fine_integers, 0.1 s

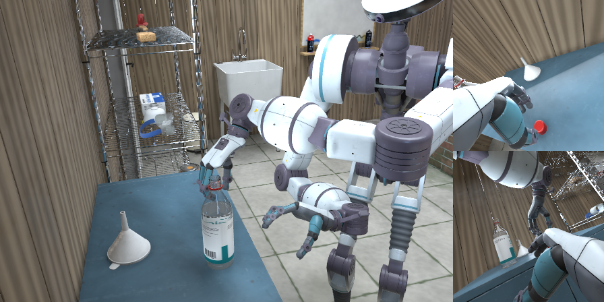R 552 -162 -2, 93 -25 -28, -6 -84 53, 102, tips 21 -3 153, 30 119 155, 6 119 154. L 547 -385 93, 1 -1 -100, -98 20 -1, 47, tips 21 -24 153, 34 -92 154, 9 -92 154. Camera 1364 171 638, -78 -49 -39, -52 85 -4
55236,-16162,-169,21557,3526,14880,10215,2137,-329,15305,2971,11945,15453,597,11908,15404,54728,-38474,9333,-19836,24337,-140,4749,2136,-2401,15308,3412,-9157,15434,887,-9221,15439

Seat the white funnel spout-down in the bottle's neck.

54569,-16114,-1073,21365,4149,14678,10240,2143,-319,15308,2977,11982,15434,599,11926,15405,54732,-38499,9365,-19827,24335,-142,4790,2152,-2371,15310,3405,-9087,15409,884,-9242,15446
